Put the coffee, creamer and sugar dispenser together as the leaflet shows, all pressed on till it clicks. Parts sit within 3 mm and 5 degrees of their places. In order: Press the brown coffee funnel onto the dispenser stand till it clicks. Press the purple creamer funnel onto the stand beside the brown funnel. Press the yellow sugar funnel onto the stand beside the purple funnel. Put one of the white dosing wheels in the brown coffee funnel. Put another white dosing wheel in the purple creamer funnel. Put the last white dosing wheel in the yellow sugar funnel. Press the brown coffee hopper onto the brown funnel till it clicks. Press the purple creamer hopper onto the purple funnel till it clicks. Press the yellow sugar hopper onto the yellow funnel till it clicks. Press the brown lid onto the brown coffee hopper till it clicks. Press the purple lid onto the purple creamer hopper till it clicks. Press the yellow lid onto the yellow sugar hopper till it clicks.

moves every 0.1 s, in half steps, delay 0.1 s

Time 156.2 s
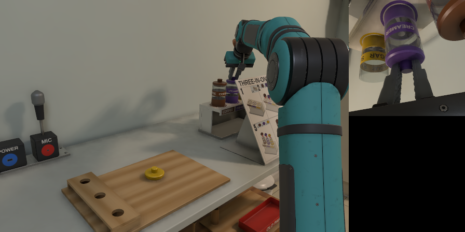C518 R561549542495581558400500491018

hold
hold
R501492496500500500517
hold
hold
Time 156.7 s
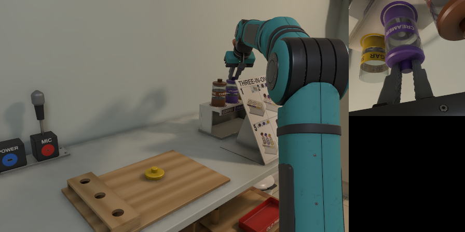C518 R561549542495582558400500491019

hold
hold
R500490494
R501480487
R497462474
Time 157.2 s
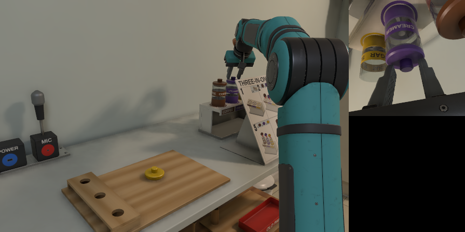C518 R561548542495582557400500491035

R491446459500498500500
R474440432500496500500
R455440406500494500507
R437456384500492500500
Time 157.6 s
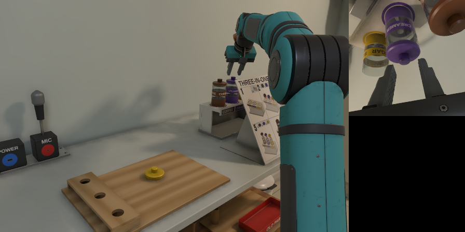C518 R560542537494582557400500490035

R425468370500490500500
R418486363500488500500
R413498360498488500500
R413510359498486500500
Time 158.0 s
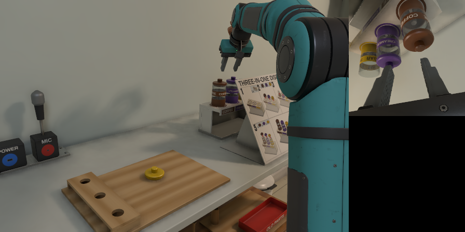C518 R550537520492582557401500486042

R414518360498486500500
R416528358500486500500
R418534361500486500500
R418542360500484500500
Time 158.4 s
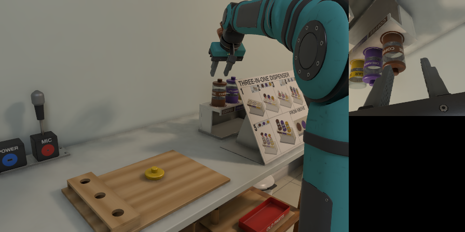C518 R536539499488582556402501479042

R421546362498484502500
R422552363498484502500
R423556364498484502500
R424560364500484500500
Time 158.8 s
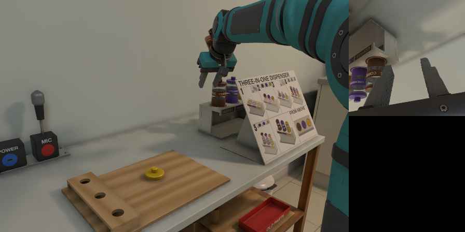C518 R524546479484582555404500471042

R427564365500484500500
R428568367500484500500
R428572368498484500500
R429574370498486500500
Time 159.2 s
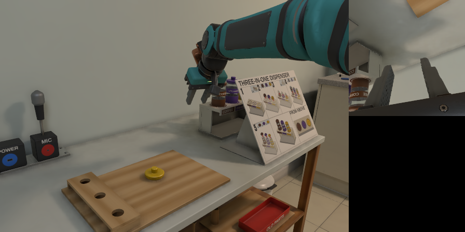C518 R513556459480582554407501464042

R429576371498486500500
R432578376500488502500
R433580380500488502500
R436576393500490502500
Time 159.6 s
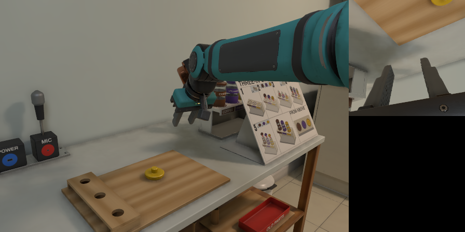C518 R502567440476582552410501457042

R442572407498490500500
R449560425
R457552442498494500500
R468536459
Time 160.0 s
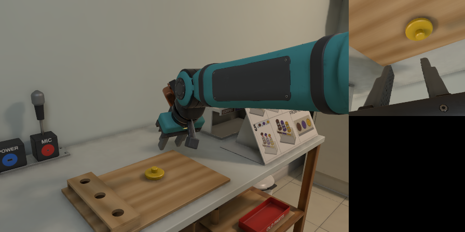C518 R493579425474582551412501453042

R478526472
hold
hold
hold
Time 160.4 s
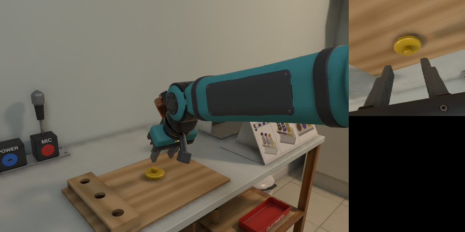C518 R488584420473582550412500452042

R500498498
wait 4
R502500500
hold
hold
hold
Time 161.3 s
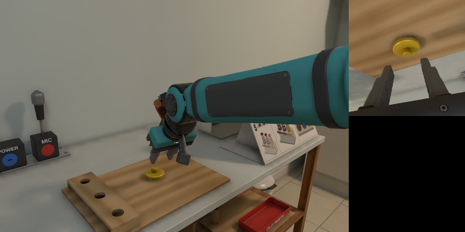C518 R488585420473582550413500452042

hold
R497506506
R494518513
R485538528
R478554539
R475560543
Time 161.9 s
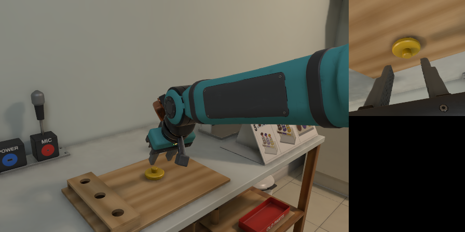C518 R487587422473582550413500452042

R477556541
R483544532
R491530521
R494518511
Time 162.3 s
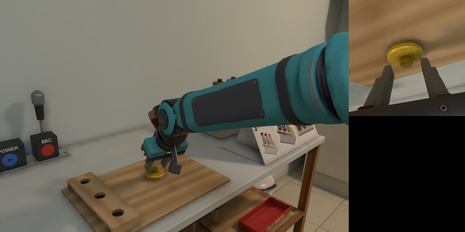C518 R483596428473582550413500452042

hold
hold
R500498500
R500498500500500500460
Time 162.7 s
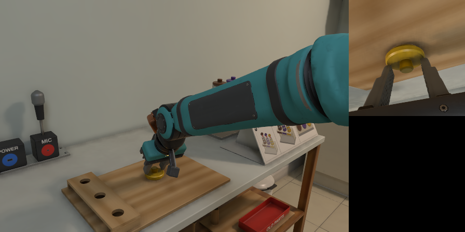C518 R483598430473582550413500452042

R500498500500500500460
R500498498500500500473
hold
hold
R502498498
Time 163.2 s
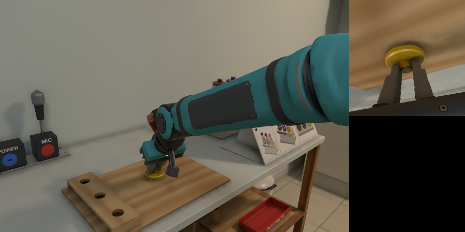C518 R483598430473582550413500452018

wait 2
R502488500
R504478503
R510460514
R520442530500502500500
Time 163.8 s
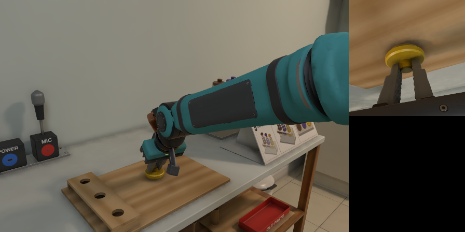C518 R483597430473582550413500451018

R534424550500506500500
R547410570502508500500
R559400586502510500500
R567394595502510500500
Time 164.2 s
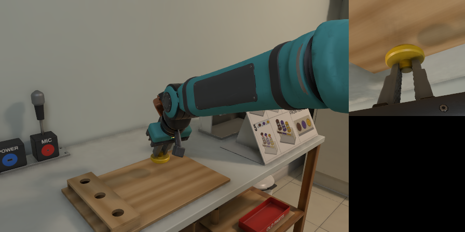C518 R487586437474582551411500454018

R575394601500512500500
R581394602500512500500
R586398604500514500500
R587402604502514500500
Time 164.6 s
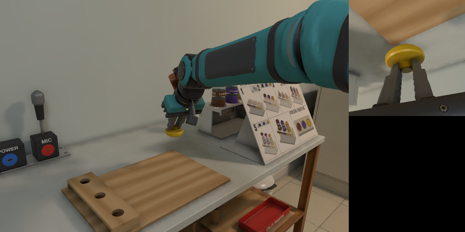C518 R498571452476582552409500459018

R592406605502516500500
R594410605502516498500
R600414604502516498500
R602416604502518498500
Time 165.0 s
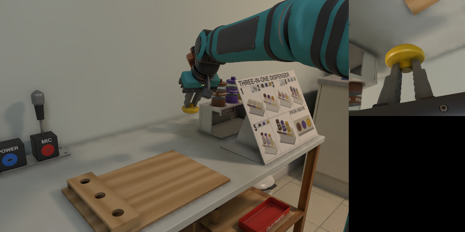C518 R512557469480582553406500466018

R607420603502518500500
R609424603500518500500
R611428602500518500500
R612432604500516500500
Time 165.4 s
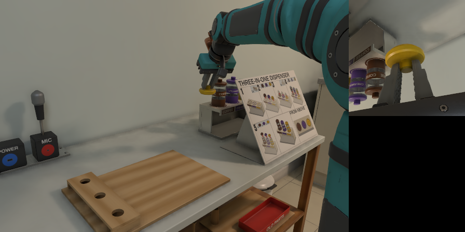C518 R527545484485582555403500474018

R612438604502516500500
R613442606502516500500
R616450610502516500500
R615456612502516498500
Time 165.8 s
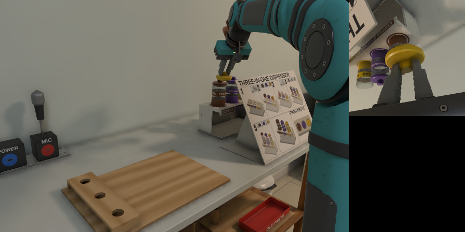C518 R544536501489582556402499482018

R612466616502516498500
R606478622502514498500
R597498626502514500500
R584518628500512500500
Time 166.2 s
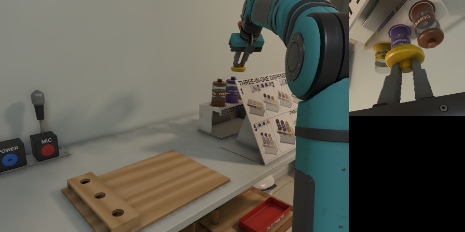C518 R561532518494582557400500490018

R566534621500510500500
R547544610500508500500
R530546591502506499500
R519540572
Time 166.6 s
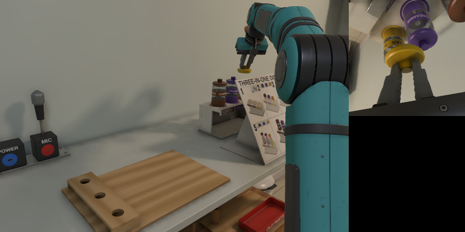C518 R571537537497583556400500495018

R514528552502504499500
R511516534
hold
hold
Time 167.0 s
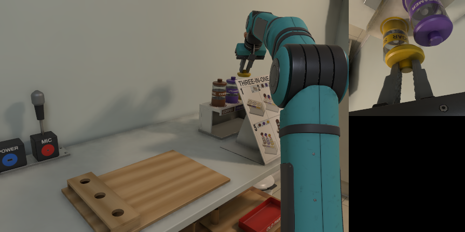C518 R573542546498582557400500497018

hold
R499496498
hold
hold
hold
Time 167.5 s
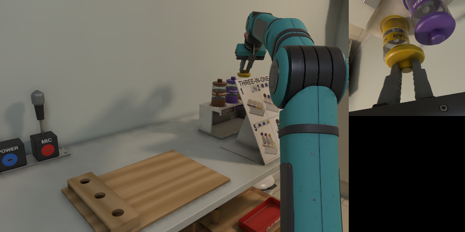C518 R573542546499582557400500497018

hold
R501496496
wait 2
R503496503
R509496514
R516498530
R524502547
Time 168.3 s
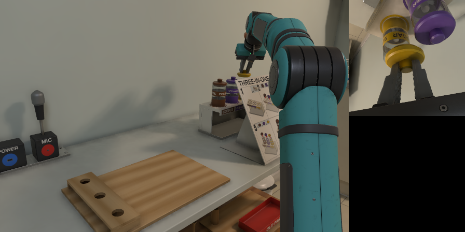C518 R573542547499582557400500497018

R526506553
R523510549
R515516533
R508522516
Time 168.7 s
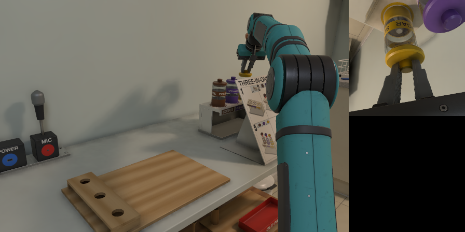C518 R577543554498582557400500497018

R503526503
R502526499
R502528499
R501530502
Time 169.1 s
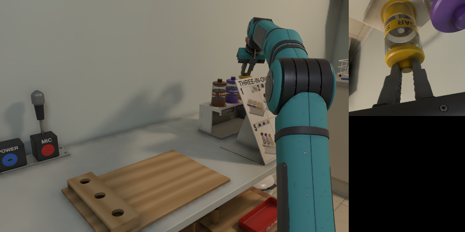C518 R578547557499582557400500497018

R500532506
R501536508
R501542510
R501542510
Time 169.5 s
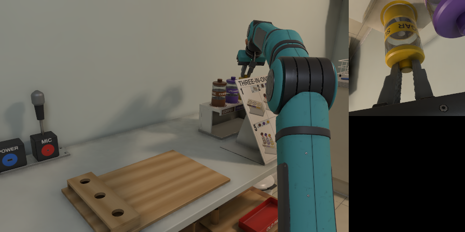C518 R578549557499581558400500497018

hold
R501540508
R499526504
R500512500
R501502497
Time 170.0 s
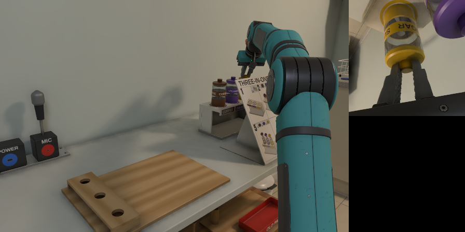C518 R578549557499581559400500498018

R501494496
R501492496
hold
hold
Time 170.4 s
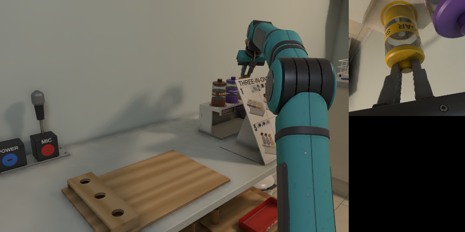C518 R578549557499582557400500498018

hold
R501492496500500500517
hold
hold
hold
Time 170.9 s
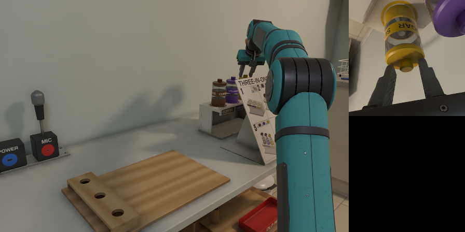C518 R578548557499582557400500498035

R501496496
R500488494
R500478487
R501458477
R501438464500500500540
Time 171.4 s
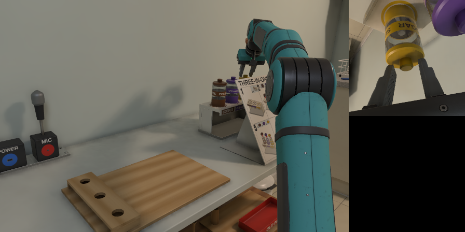C518 R578547556499582557400500498035

R503414444500500500540
R503396427500500500540
R504384410500500500540
R503376402500500500534
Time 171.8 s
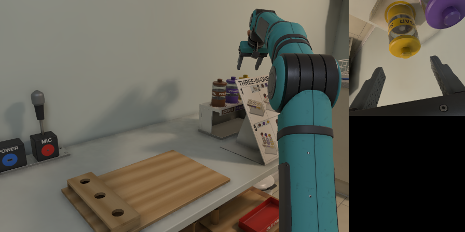C518 R578537550499582557400500498076

R504382404
R503392413
R503410427
R502426442
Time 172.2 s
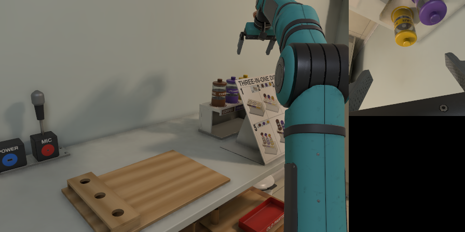C518 R578520536499582557400500498110

R501446458
R500460468
hold
hold
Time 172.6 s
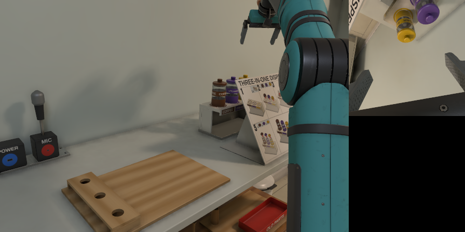C518 R578510529499582557400500498110

hold
hold
hold
hold
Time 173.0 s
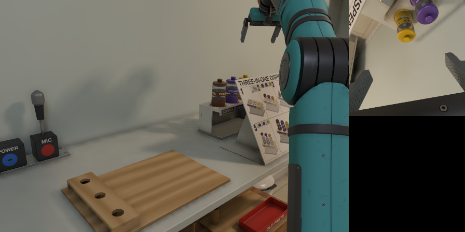C518 R578509528499582557400500498110

hold
hold
hold
hold
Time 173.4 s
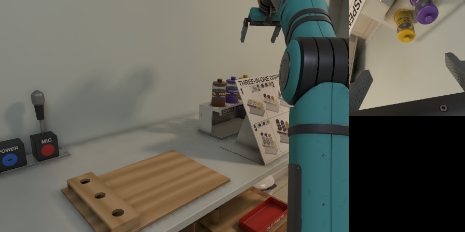C518 R578509528499582557400500498110

hold
hold
hold
hold
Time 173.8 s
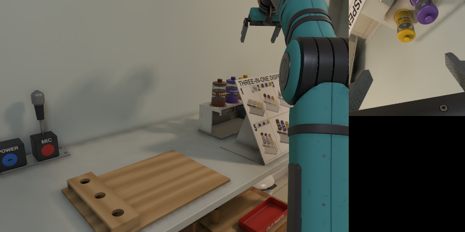C518 R578509528499582557400500498110

done
